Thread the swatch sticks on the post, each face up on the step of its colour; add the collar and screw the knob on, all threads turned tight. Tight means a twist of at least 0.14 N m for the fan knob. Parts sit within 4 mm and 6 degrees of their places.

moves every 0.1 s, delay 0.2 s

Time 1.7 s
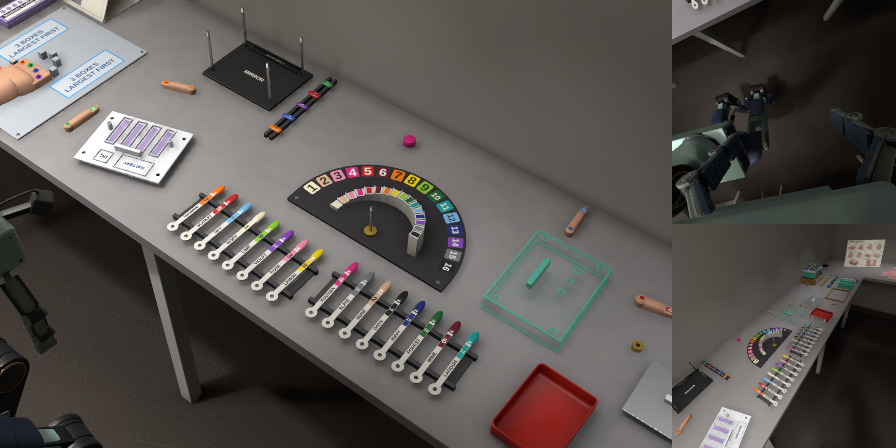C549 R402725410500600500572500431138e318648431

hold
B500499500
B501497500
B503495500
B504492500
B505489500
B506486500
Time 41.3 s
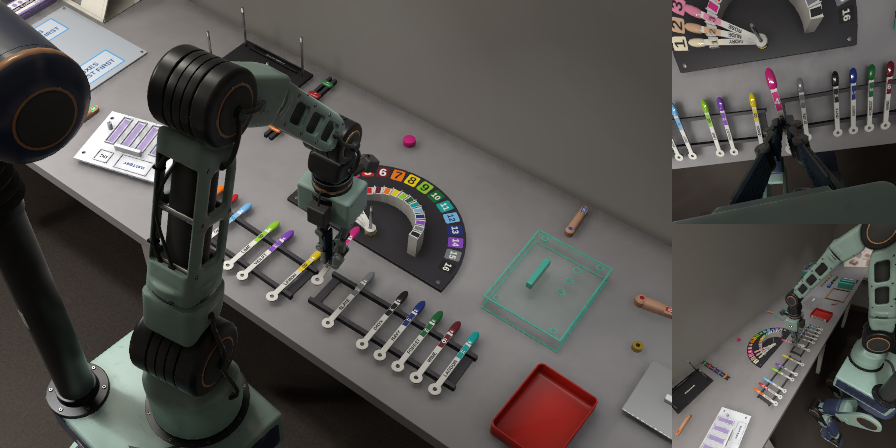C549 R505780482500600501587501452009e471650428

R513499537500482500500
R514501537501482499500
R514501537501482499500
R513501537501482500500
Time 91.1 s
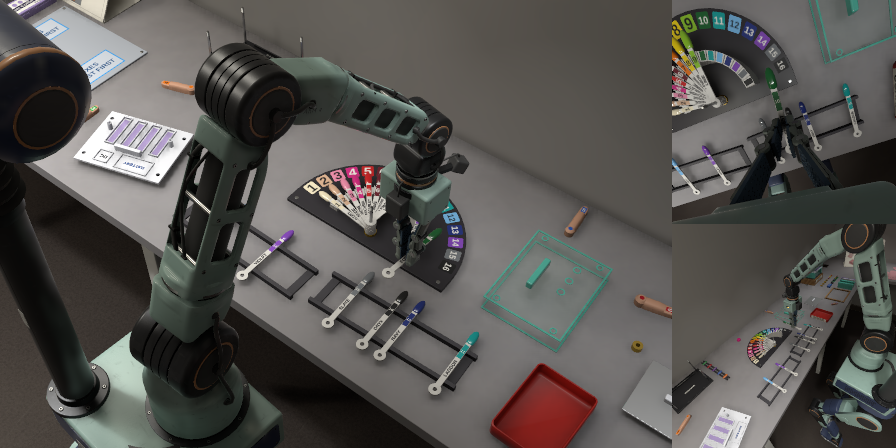C549 R536776480500600500571500430009e482655433

R494501555501507500500e501516532
R494503553501507500500
R495505549501506500500
R497508537501505500500
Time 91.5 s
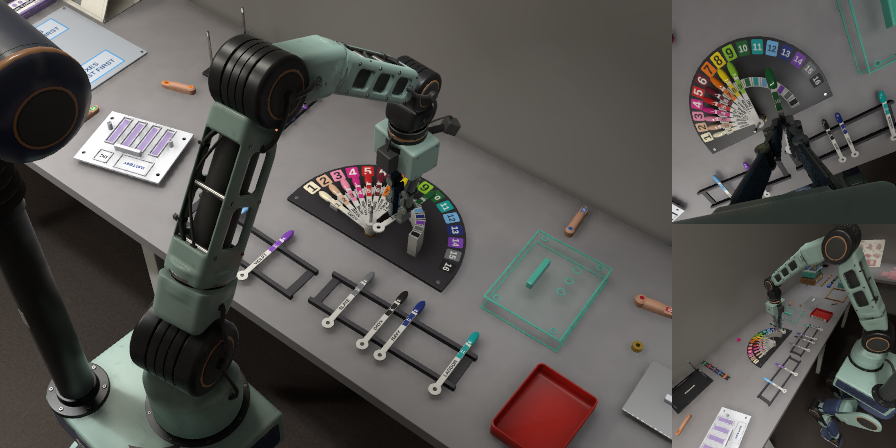C549 R533777507499600500562501422009e484663450

R498509522
R500508509501501499500
R500503502
hold
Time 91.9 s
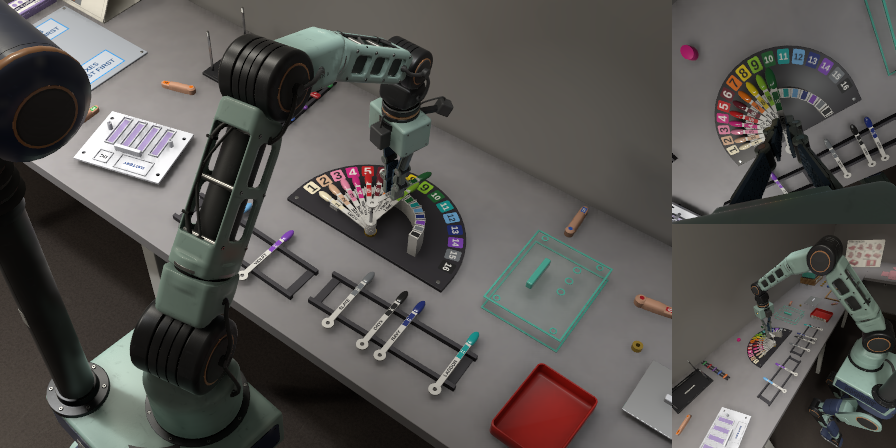C549 R532780518499600500558501419009e485669458

hold
hold
R500502500
R500505500
R500508500
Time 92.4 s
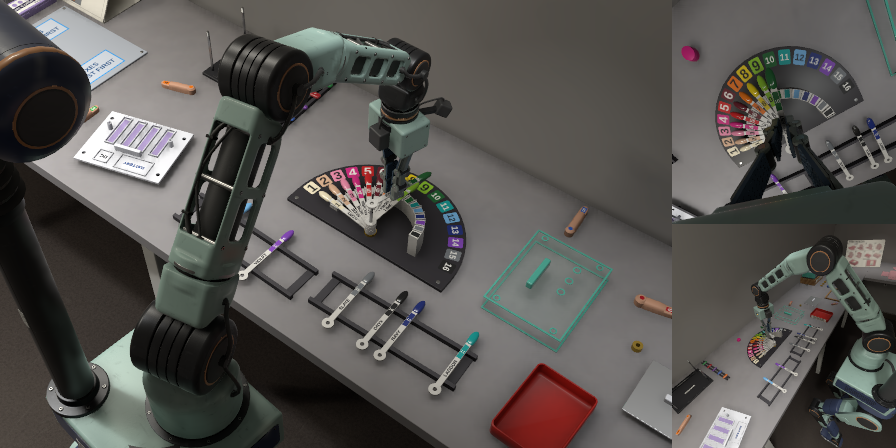C549 R532781518499600501558501419009e485669458

R500510499
R500510499
R500511500
R500513500
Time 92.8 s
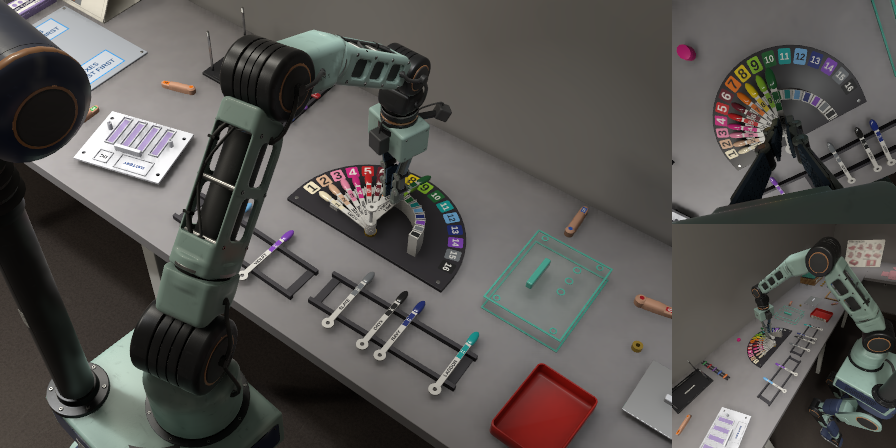C549 R532784518499600501558501419009e485670459

R500515500
R500512500
R500508500
hold
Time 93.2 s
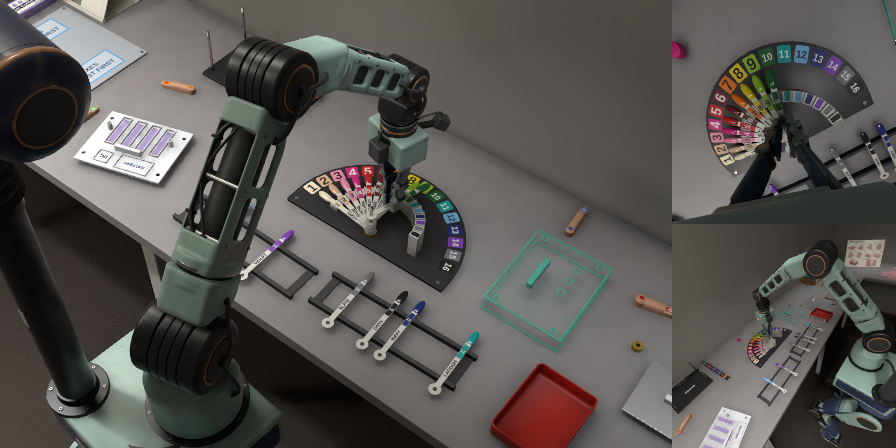C549 R532789518499600501558501419009e486672460

hold
hold
R500500500500500500514
hold
